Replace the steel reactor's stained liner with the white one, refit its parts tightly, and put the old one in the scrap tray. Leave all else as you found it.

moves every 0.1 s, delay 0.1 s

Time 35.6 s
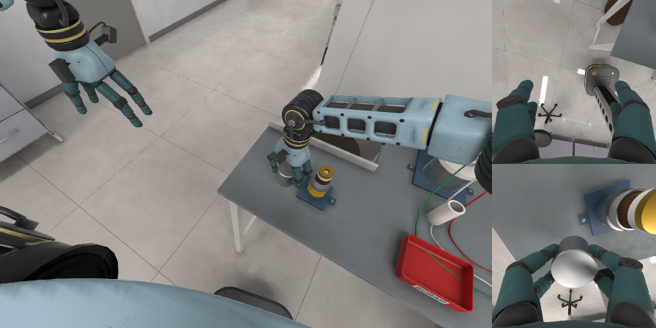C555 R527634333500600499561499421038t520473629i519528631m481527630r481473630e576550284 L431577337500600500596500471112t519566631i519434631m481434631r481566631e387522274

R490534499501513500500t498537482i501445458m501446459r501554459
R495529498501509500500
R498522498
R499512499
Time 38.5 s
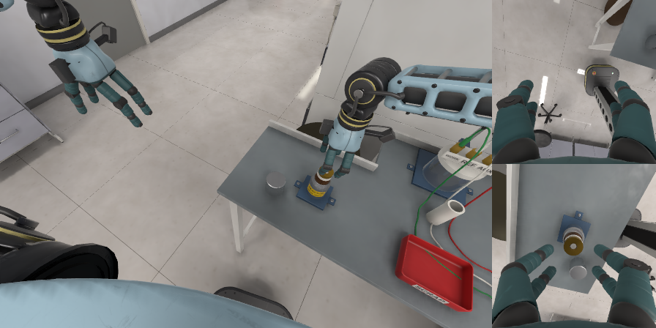C555 R554614330500600499474499404056t519464631i519536631m481536631r481464631e597534271 L431577338500600500596500471112t519566631i519434631m481434631r481566631e387523274

R502513498
hold
hold
hold
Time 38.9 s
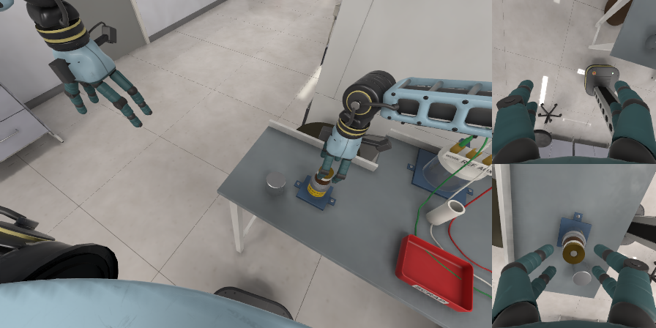C555 R555618330500600499468499405056t519464631i519536631m481536631r481464631e597536272 L431577337500600500596500471112t519566631i519434631m481434631r481566631e387523274

hold
R501505499t500505500i500495500m500495500r500505500
R501512499
R501521499501500500500t500505500i500495500r500505500
R500526499t500510498i500484497m500484497r500516497
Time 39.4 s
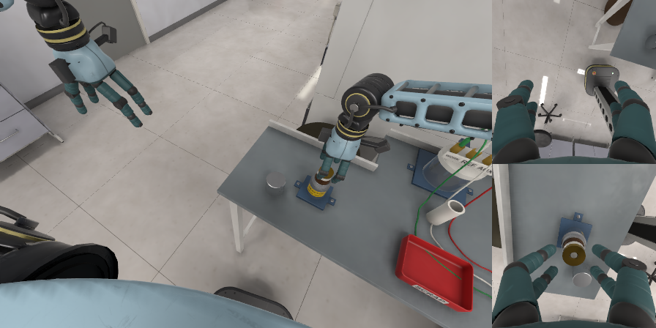C555 R555620330500600499468499405049t519468631i519533631m481533631r481467631e597537272 L431577337500600500596500471112t519566631i519434631m481434631r481566631e387523274

R500526499t500501500i500498500m500498500r500502500
R501523498m500501501
R501515498
hold
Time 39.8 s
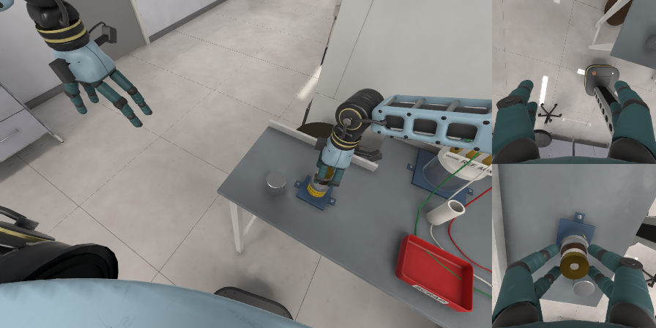C555 R555628330500600500468500405042t519470631i519528631m481528631r481472630e596541273 L431577337500600500596500471112t519566631i519434631m481434631r481566631e387523274

hold
Rm500501500
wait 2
Rt500512500i500489500m500488500r500511500
hold
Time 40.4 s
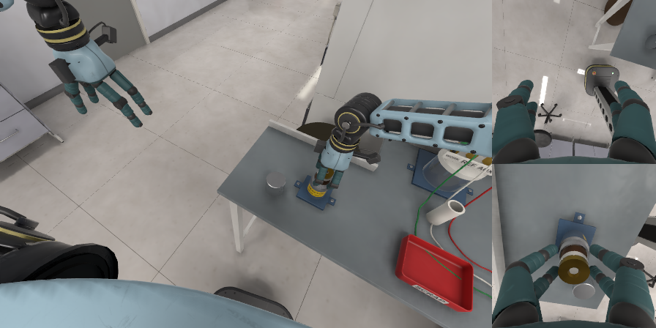C555 R555629330500600500468500405044t519470631i519530631m481530631r481470631e596542274 L431577337500600500596500471112t519566631i519434631m481434631r481566631e387523274

Rt500512500i500488500m500488500r500512500
Rt500501500i500498500m500498500r500502500
Rt500508497i500488496m500486495r500512496
Rt500518492i500473487m500471486r500528487
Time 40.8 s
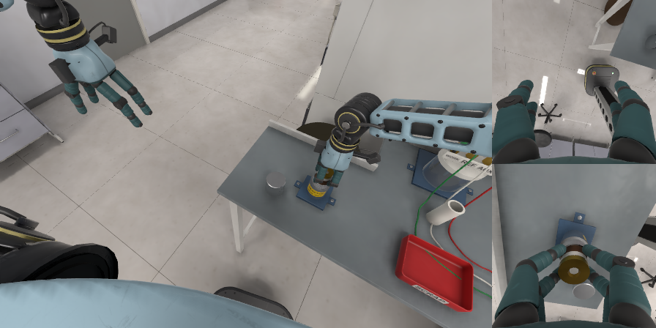C555 R555629330500600500468500405022t519481631i519519631m481520632r481480631e596542274 L431577337500600500596500471112t519566631i519434631m481434631r481566631e387523274

Rt499527485i500461475m500460474r500540475
Rt499524487i500464477
R501493499500500499500t499522488
R501484499t499521489m500464476
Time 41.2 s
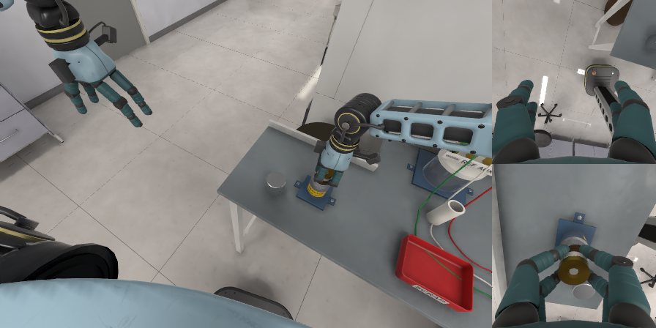C555 R555630330500600500468500405012t520487628i519515629m481516630r481484630e596542274 L431577337500600500596500471112t519566631i519434631m481434631r481566631e387523274

R501471499
R500459499t498523488i500464476m500463475
R501452499501501500500
R501449498
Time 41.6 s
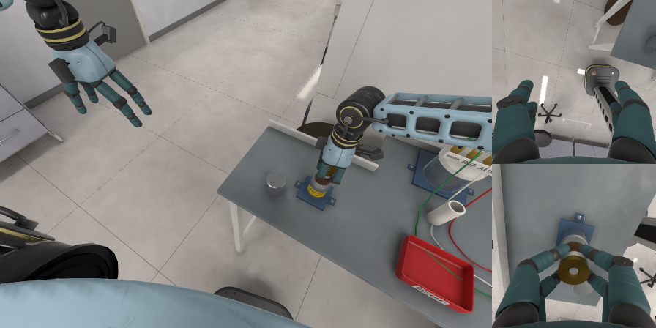C555 R554623329500600500468500405012t520487628i519515629m481515630r481484630e597538272 L431577337500600500596500471112t519566631i519434631m481434631r481566631e387522274

R501444498501504500500e501476492
R502446498500508500500e500477492
R506453496500513500500e501479491
R513469493500517500500e506486489
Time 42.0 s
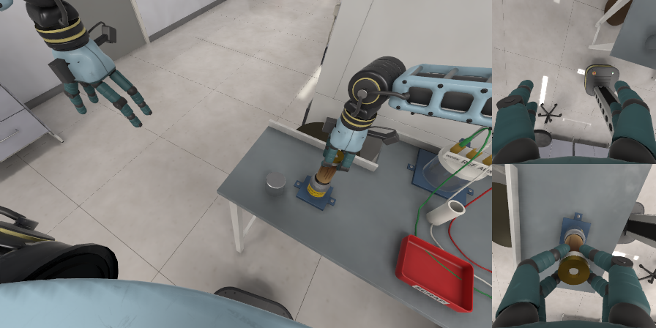C555 R555609330500600501465501406012t521487628i519515629m481515630r481484630e598532269 L431577337500600500596500471112t519566631i519434631m481434631r481566631e387523274

R523492491500519500500e511493487
R532510488500521500500
R540525485500523500500
R547536482500524500500
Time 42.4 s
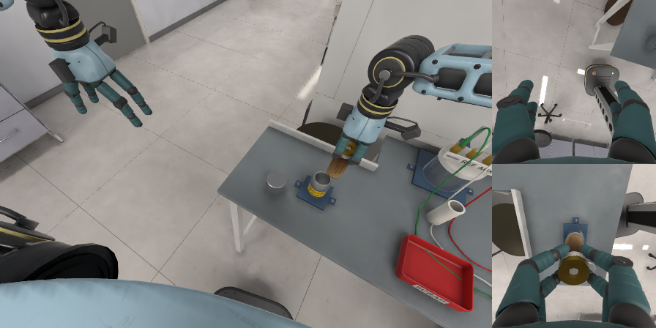C555 R560603328500600501448501415012t521487628i519515629m481515630r481484630e601529266 L431577337500600500596500471112t519566631i519434631m481434631r481566631e387522274

R551541480500524500500
R551543480500524500500e527525479
R546540482500522500500e524526481
R538536485500519500500e519526485
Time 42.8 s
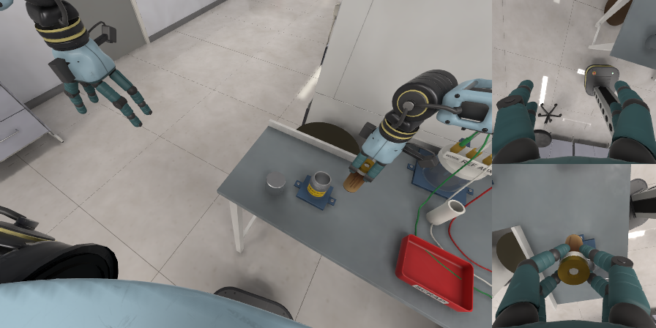C555 R575615323500600501428500431012t521487628i519515629m481515630r481484630e609533259 L431577337500600500596500471112t519566631i519434631m481434631r481566631e387523274

R527532489500516500500e513524490
R517529492500513499500e508522495
R509523495500510499500e503518501
R504514497e501509501
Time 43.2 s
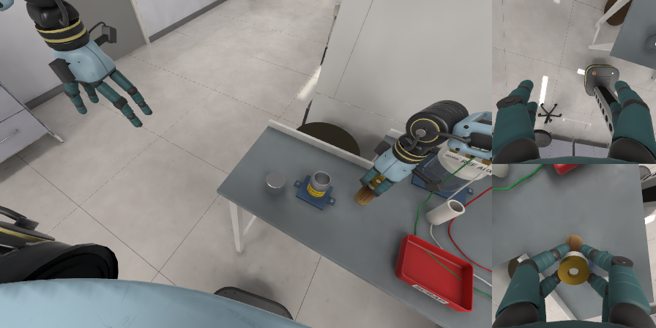C555 R585626319500600500416500446012t521487628i519515629m481515630r481484630e614541255 L431577337500600500596500471112t519566631i519434631m481434631r481566631e387523274

hold
hold
hold
hold
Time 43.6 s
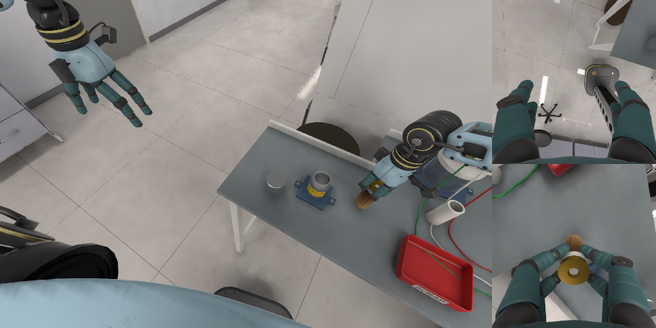C555 R586630319501600500413501450012t521487628i519515629m481515630r481484630e615543255 L431577337500600500596500471112t519566631i519434631m481434631r481566631e387523274

R500504499
R500508499
R500512499
R500512499
R500509499
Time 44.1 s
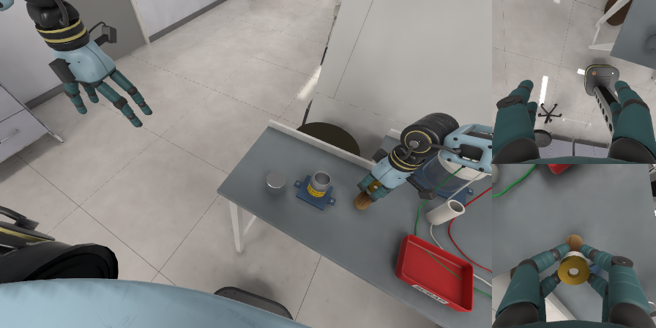C555 R586632319501600500413501450012t521487628i519515629m481515630r481484630e614544256 L431577337500600500596500471112t519566631i519434631m481434631r481566631e387523274

hold
hold
hold
Rt499519490i500467480m500467479r500533479
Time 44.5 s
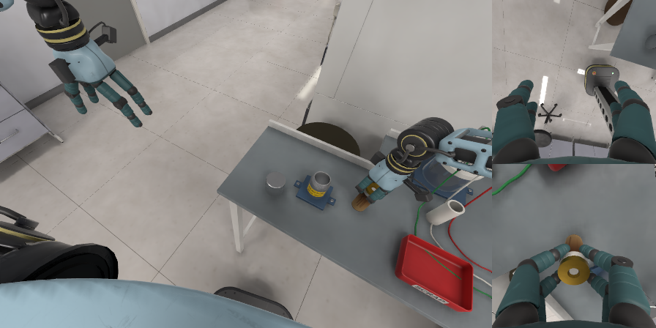C555 R586635319501600500413501450012t521487628i519515629m481515630r481484630e614545256 L431577337500600500596500471112t519566631i519434631m481434631r481566631e387523274

R500499499t499505498i500485493m500485493r500516493
Rt499487502i500508501m500509501r500492501
R500497499500501500500t498481502i500517501m500518501r500484501
R500488499500505500500t498480502i500519501m500520501r500482501
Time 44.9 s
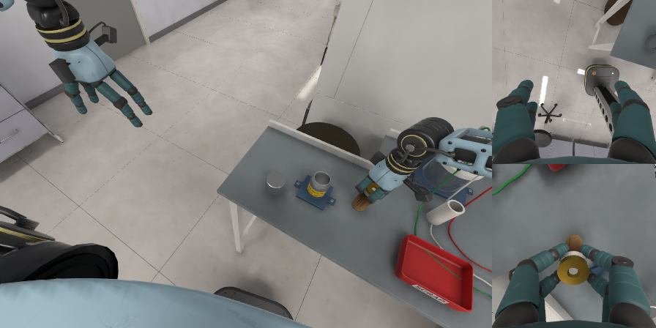C555 R586635319501600500413501450016t521484629i519516629m481516630r481482630e614545256 L431577338500600500596500471112t519566631i519434631m481434631r481566631e387523275

R501478499500509501500t498488501i500515501m500514501
R502467498500514501500t499497500i500506500m500505500r500495500
R505462497500518501500i500501500
R513468496500520500500r500501500
